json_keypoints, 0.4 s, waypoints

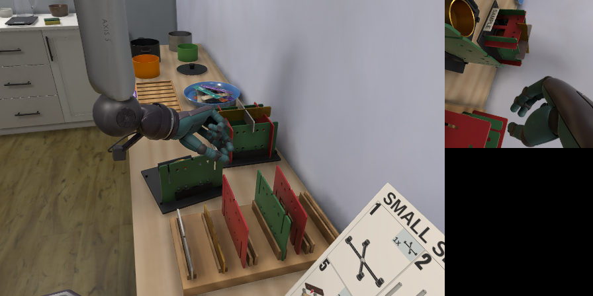R 563 -91 172, 71 -38 -60, 50 87 4, 15, tips 15 32 125, 23 62 126, 6 62 125, -10 40 66, -22 39 59. Camera 365 -628 553, 28 79 -54, 95 -32 3
{"arm": {"points": [478.6, -45.2, 243.8, 554.7, -105.9, 171.5, 572.3, -75.4, 173.0], "thumb": [14.7, 31.6, 124.8], "index": [23.3, 61.8, 125.6], "middle": [6.2, 61.8, 125.2], "ring": [-9.8, 40.3, 65.9], "little": [-21.6, 39.1, 59.3]}}

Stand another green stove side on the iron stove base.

{"arm": {"points": [540.9, -60.5, 245.6, 578.8, -151.4, 174.6, 609.5, -132.9, 176.4], "thumb": [14.7, 31.7, 124.8], "index": [23.4, 62.5, 125.4], "middle": [6.2, 62.7, 125.2], "ring": [-9.9, 40.4, 65.5], "little": [-21.3, 39.6, 58.9]}}
